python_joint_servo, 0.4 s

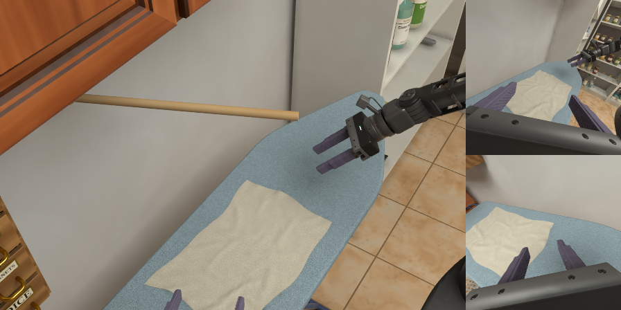R joints 94 8 80 128 48 21 79, 538 -205 1006, 64 47 -62, 59 -81 0, 58. L joints 87 28 61 96 30 72 73, 504 304 1079, 38 -86 -33, -91 -42 5, 110. Torso joints 540. Camera 136 682 1996, 43 -56 -71, -82 -57 -4
right.servo_j([1.642, 0.139, 1.403, 2.240, 0.837, 0.369, 1.379])
right.gripper.move(0.058)
left.servo_j([1.514, 0.486, 1.069, 1.681, 0.527, 1.257, 1.272])
left.gripper.move(0.110)
torso.move(0.540)

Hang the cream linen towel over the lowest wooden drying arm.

right.servo_j([1.142, 0.387, 1.219, 2.369, 0.868, -0.330, 1.574])
left.servo_j([1.513, 0.487, 1.068, 1.680, 0.526, 1.257, 1.272])
